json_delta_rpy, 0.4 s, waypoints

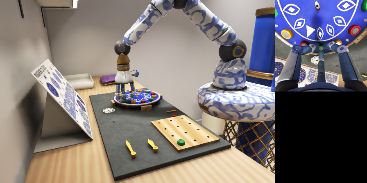R 531 -170 875, 1 0 -100, 6 100 0, 13, tips 0 -14 144, 12 7 145, -13 8 145. Base. Camera 741 656 1176, -30 -91 -29, -94 33 -4

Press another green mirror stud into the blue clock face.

{"arm": {"position": {"x": 0.8, "y": 0.7, "z": -7.2}, "rotation": {"roll": 0.0, "pitch": 0.3, "yaw": 0.0}, "grip": 0.24, "thumb": {"thumb_x": 0.0, "thumb_y": 28.0, "thumb_z": -19.0}, "index": {"index_x": -35.0, "index_y": -21.0, "index_z": -31.1}, "middle": {"middle_x": 35.0, "middle_y": -21.0, "middle_z": -31.1}}, "base": {"forward": -0.1, "left": -0.2, "turn_left": 0.0}}
